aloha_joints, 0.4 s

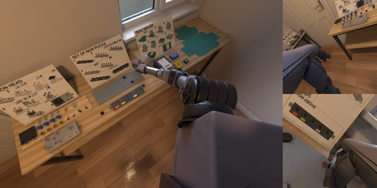R joints 1 43 55 32 -31 26, 383 -704 18, 1 1 -100, 77 -64 0, 11, tips 15 28 108, 22 65 109, 5 43 74, -11 40 66, -27 38 59. L joints -29 19 141 8 -74 16, 321 309 187, 0 0 -100, -100 0 0, 96, tips 15 12 123, 26 -105 124, 5 -106 125, -16 -106 122, -40 -102 103. Torso joints 612. Base. Camera 176 -61 865, 11 -43 -89, -97 -25 0
[-0.501, 0.338, 2.455, 0.141, -1.289, 0.271, 1.00, 0.015, 0.012, 0.123, 0.026, -0.105, 0.124, 0.005, -0.106, 0.125, -0.016, -0.106, 0.122, -0.040, -0.102, 0.103, 0.012, 0.746, 0.963, 0.559, -0.539, 0.460, 0.11, 0.015, 0.028, 0.108, 0.022, 0.065, 0.109, 0.005, 0.043, 0.074, -0.011, 0.040, 0.066, -0.027, 0.038, 0.059, 0.612, 0.000, 0.000, 0.000]

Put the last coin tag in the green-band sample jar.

[-0.501, 0.339, 2.455, 0.142, -1.289, 0.272, 1.00, 0.015, 0.012, 0.123, 0.026, -0.105, 0.124, 0.005, -0.106, 0.125, -0.016, -0.106, 0.122, -0.040, -0.102, 0.103, 0.021, 0.736, 0.951, 0.524, -0.538, 0.475, 0.12, 0.016, 0.028, 0.108, 0.023, 0.065, 0.109, 0.005, 0.043, 0.074, -0.012, 0.040, 0.065, -0.027, 0.037, 0.059, 0.612, 0.000, 0.000, 0.000]
